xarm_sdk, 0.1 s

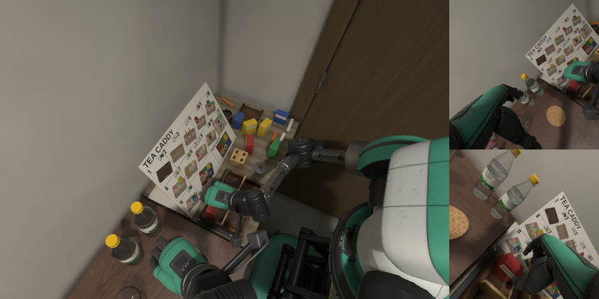R 476 -9 104, 16 -23 -96, 98 10 14, 32, tips 15 15 125, 15 79 125, 6 44 72, -10 40 63, -21 39 58. L 429 205 311, 0 0 -100, -96 27 0, 96, tips 15 12 123, 21 -106 124, 4 -106 125, -13 -107 122, -28 -104 102. Base. Camera 346 254 848, 21 -53 -82, -90 -42 4
right.set_servo_cartesian([475.6, -8.7, 104.4, 171.4, 14.0, 93.8])
right.set_gripper_position(282)
right.move_thumb(15.0, 14.5, 124.7)
right.move_index(14.7, 79.1, 125.2)
right.move_middle(6.4, 43.8, 72.1)
right.move_ring(-9.9, 40.2, 63.2)
right.move_little(-21.2, 38.7, 57.8)
left.set_servo_cartesian([429.3, 205.3, 310.5, -180.0, 0.2, -105.7])
left.set_gripper_position(850)
left.move_thumb(15.1, 12.0, 123.1)
left.move_index(21.1, -105.7, 124.2)
left.move_middle(4.0, -106.2, 125.3)
left.move_ring(-12.5, -106.9, 121.5)
left.move_little(-28.1, -104.4, 102.2)
base.move(0.0, 0.0, 0.0)

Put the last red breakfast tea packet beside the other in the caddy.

right.set_servo_cartesian([476.4, -28.1, 109.4, 172.3, 12.7, 102.6])
right.set_gripper_position(403)
right.move_thumb(15.0, 5.5, 124.6)
right.move_index(14.7, 88.1, 125.2)
right.move_middle(6.4, 43.8, 73.7)
right.move_ring(-10.0, 40.3, 64.6)
right.move_little(-21.2, 38.6, 59.4)
left.set_servo_cartesian([429.3, 204.8, 310.7, -180.0, 0.2, -105.7])
base.move(0.0, 0.1, 0.0)
